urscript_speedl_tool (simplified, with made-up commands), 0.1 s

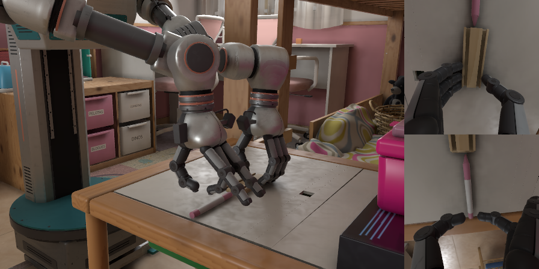R 3 263 637, 7 100 -6, 79 -9 -61, 20, tips 0 -20 129, 23 101 131, 0 18 131, -23 102 129. L 119 281 787, -7 99 -9, -77 0 64, 36, tips 0 28 145, 23 -25 146, 0 -26 147, -23 -26 146. Camera 422, 0 24 97, 100 0 0

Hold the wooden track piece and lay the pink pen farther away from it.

right: speedl(in_tool([-0.003, 0.001, -0.017, 0.00, 0.00, 0.00]), a=5)
right: rq_move(215)
right: set_thumb([0.000, 0.000, 0.000])
right: set_index([0.000, 0.000, 0.000])
right: set_middle([0.000, 0.000, 0.000])
right: set_ring([0.000, 0.000, 0.000])
left: speedl(in_tool([0.000, 0.000, 0.000, 0.00, 0.00, 0.00]), a=5)
left: rq_move(212)
left: set_thumb([0.000, 0.000, 0.000])
left: set_index([0.000, 0.000, 0.000])
left: set_middle([0.000, 0.000, 0.000])
left: set_ring([0.000, 0.000, 0.000])
